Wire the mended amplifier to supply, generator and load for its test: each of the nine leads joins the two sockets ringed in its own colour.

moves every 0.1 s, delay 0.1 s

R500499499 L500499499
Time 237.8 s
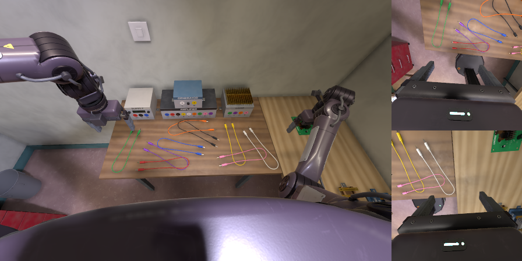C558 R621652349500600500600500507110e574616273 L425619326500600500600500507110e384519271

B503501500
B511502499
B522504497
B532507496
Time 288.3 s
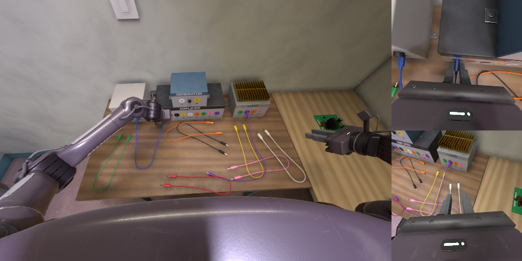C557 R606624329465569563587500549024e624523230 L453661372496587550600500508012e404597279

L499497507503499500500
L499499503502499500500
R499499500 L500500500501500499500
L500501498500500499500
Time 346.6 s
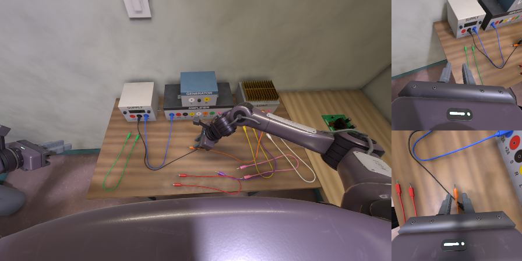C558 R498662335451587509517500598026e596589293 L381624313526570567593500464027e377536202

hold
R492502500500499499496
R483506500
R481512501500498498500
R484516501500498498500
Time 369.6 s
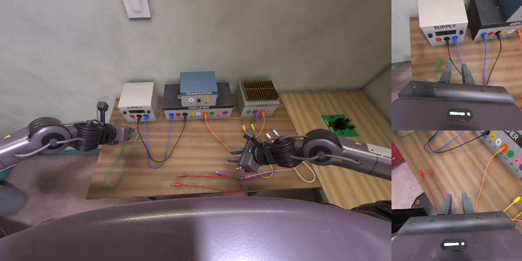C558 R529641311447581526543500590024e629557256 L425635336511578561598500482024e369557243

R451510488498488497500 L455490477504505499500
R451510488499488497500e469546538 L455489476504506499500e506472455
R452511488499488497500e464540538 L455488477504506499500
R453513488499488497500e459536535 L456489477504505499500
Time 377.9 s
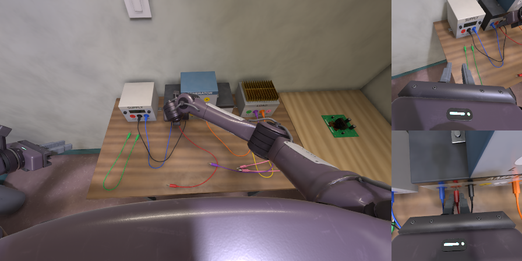C558 R475662371497587549600500507012e550594304 L382624313526570567593500465024e378531205

R502498509502501500500
R503497511
R503497513503501501500
R503496514
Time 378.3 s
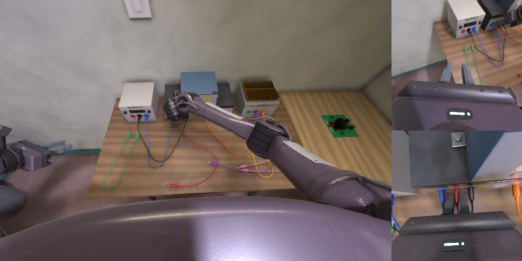C558 R475662374497587549600499507012e549594305 L382624313526570567593500465024e378531206

R503496511
hold
R503497507503501500500
R502498503502501500500
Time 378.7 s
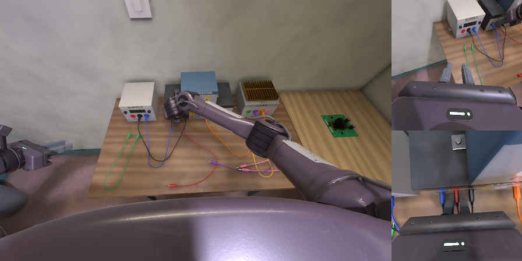C557 R475662375497587549600500507012e549593306 L382624314526570567593500465024e378531206

R501499500501501500500
R501499498500501500500
R501499497
hold
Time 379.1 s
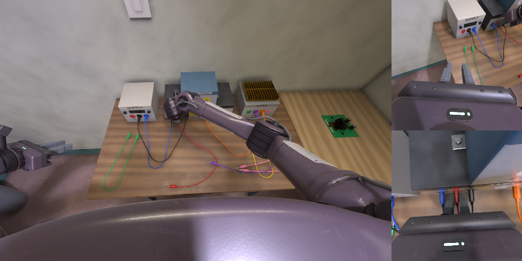C558 R475662374497587549600500507012e549594304 L382624313526570567593500465024e378531205

hold
R501500498500500500512
hold
hold
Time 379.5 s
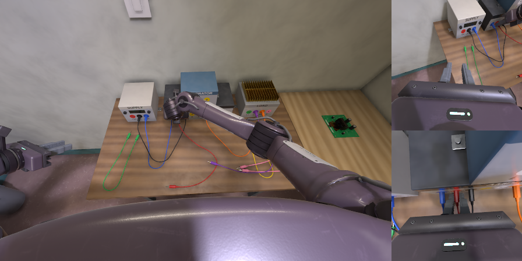C558 R475662374497587549600500506012e549594304 L382624312526570567594500465024e378531204

hold
hold
hold
R502494496
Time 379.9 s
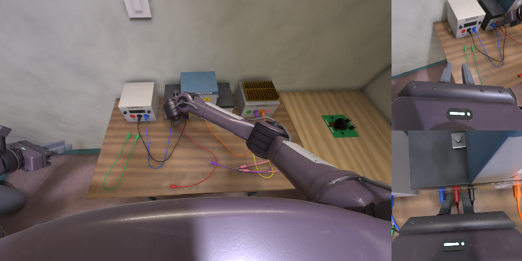C558 R475662373497587549600500506024e549594304 L382624313526570567594500465024e378531205

R502485491
R505478483500498500500e510503499
R511474475500495500500
R517477471500491500500
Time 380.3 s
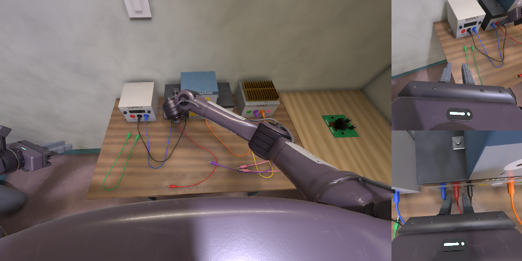C558 R476656369497587549600500508024e552595303 L382624313526570567593500464024e378531204

R521485470500487500500
R523492470500484500500
R524497471500482500500
R525500471500481500500
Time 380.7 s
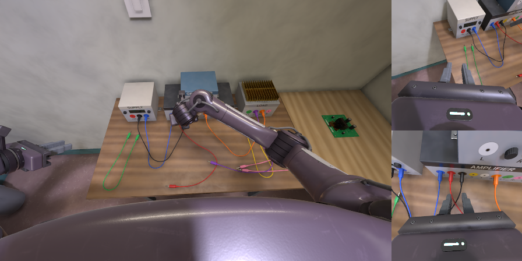C558 R484649357487587548597500526024e566599299 L382624313526570567593500465024e378531205

R526501471500481500500e544493488
R526501470499482500500e543490487
R525501470499482500500
R525501471500482500500
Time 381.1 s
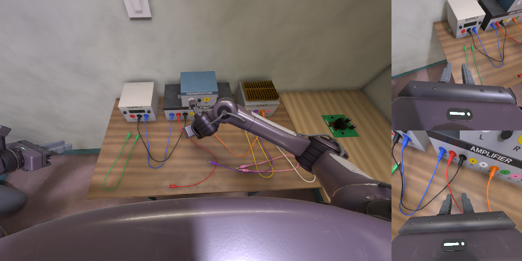C558 R495649345474587542585500552024e586597293 L381624313526570567593500465024e378531205

R526501470500482500500
R526500470500482501500
R526501470500482501500
R525503471500482500500
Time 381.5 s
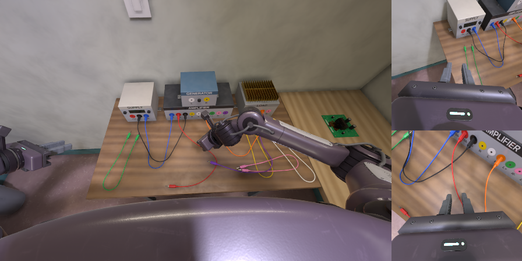C558 R506650332463587534568500574024e604591284 L381624313526570567593500465024e377531205

R525505471500482500500
R524510473500482500500
R521516476500483500500
R515521482500486500500
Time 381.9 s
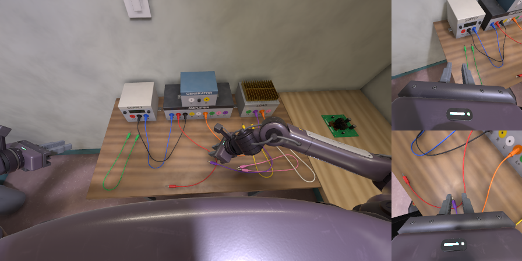C558 R517652320456587523545500589024e616582273 L381624313526570567593500464024e377531205

R508525490500490501500
R503520496500495501500
hold
hold
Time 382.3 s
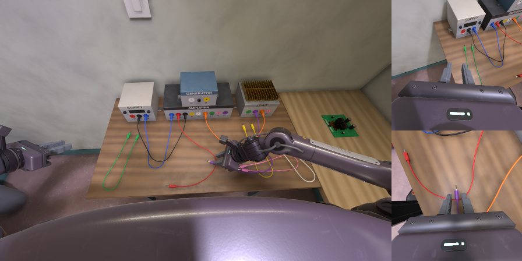C558 R521662315452586515530500595024e618582270 L381624313526570567593500465024e377531205

hold
hold
R499507500500500499495
R496514501
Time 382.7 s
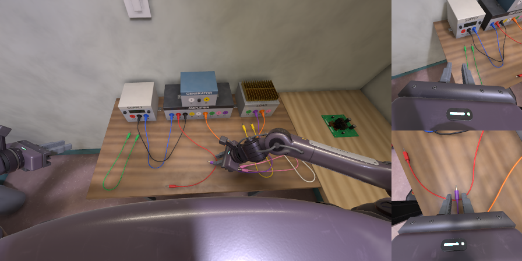C558 R521662315452586515530500595024e618582270 L381624313526570567593500465024e377531205

R495516500
R498516500
R500513499
R500509499
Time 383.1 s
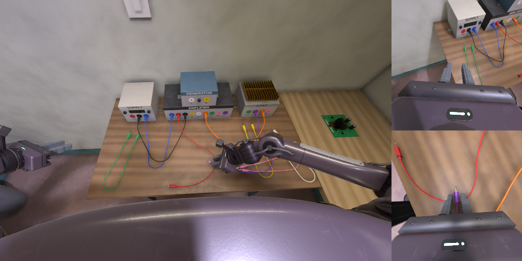C558 R519670315453587515530500595019e616586270 L381624313526570567593500465024e377531205

R501505499
hold
R501500499
R501500500500500500481
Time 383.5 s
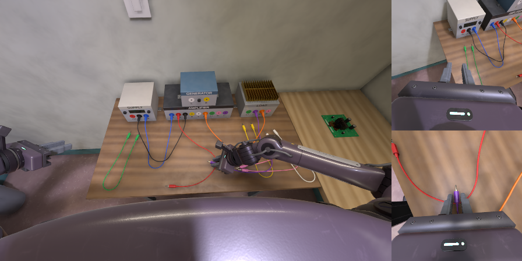C558 R519672315453587515530500595019e615587270 L381624313526570567594500465024e377531205

hold
hold
R500499499
hold
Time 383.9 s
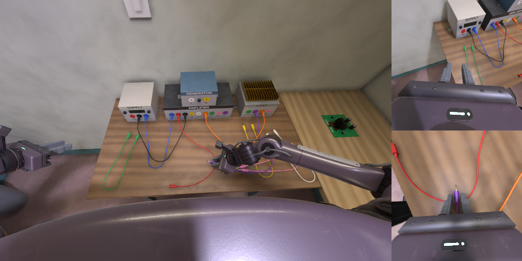C558 R519672316453587515530500595018e615587270 L381624313526570567593500465024e377531205

hold
hold
hold
R502490499
R503479499500501500500e506489502
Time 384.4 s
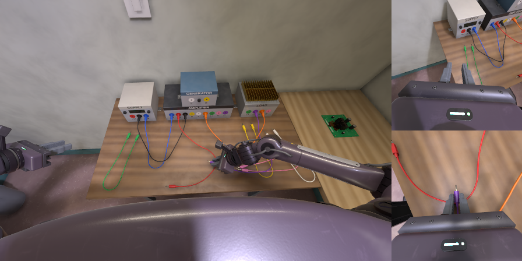C558 R519671315453587515530500595012e615587270 L381624313526570567593500465024e377531205

R504469500500504500500e508485502
R505464502500508500500e508485500
R507465508500513500500e507487500
R508469514500516500500
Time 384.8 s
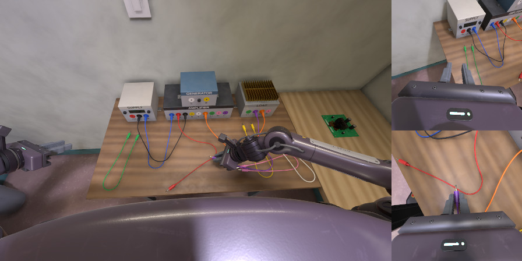C558 R520657316455587520539500592012e618581270 L381624313526570567593500465024e377531205

R510476520500518500500
R512482526500519500500
R513488529500518501500
R513493531500518500500
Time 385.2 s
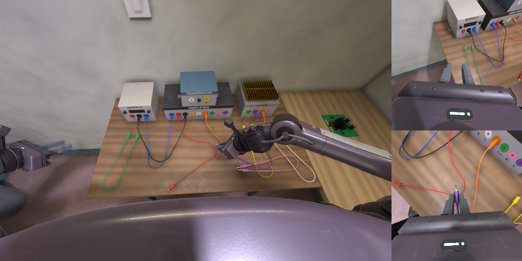C558 R525647327461587531563500578012e619578272 L381624313526570567594500465024e377531205

R514497532500519500500
R513499532501518500500
R514500532501518500500
R514500531500518500500
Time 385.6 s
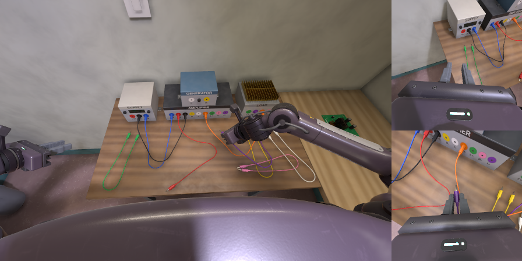C558 R530646341471587541582500558012e617580275 L381624313526570567594500465024e377531205

R513502532500518500500
R512505532500519500500
R511509529501519500500
R510512528501518500500e484509514
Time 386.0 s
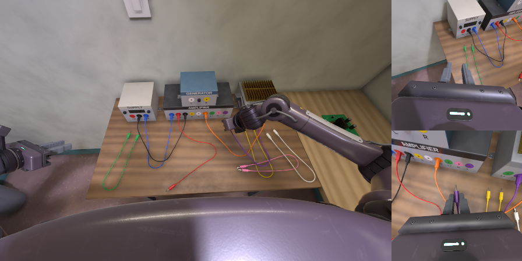C558 R535648356484587547595500532012e611584280 L381624313526570567594500465024e377531205

R508518525500517500500e483509513
R506521521500515500500
R504521515501509500500
R502519510501504500500
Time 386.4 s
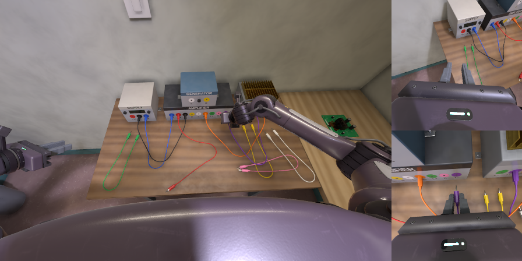C558 R538657366496587549600500508012e604589285 L381625313526570567593500465024e377531205

R501511504
R501502500500500500500
R501499499
hold
